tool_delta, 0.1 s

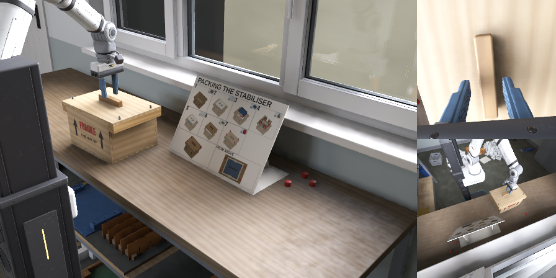R -360 546 1516, 0 100 1, -67 1 -74, 40. Base. Camera 758, 0 44 90, 100 -1 0

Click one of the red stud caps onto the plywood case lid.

R485473464500496506502 B500500500
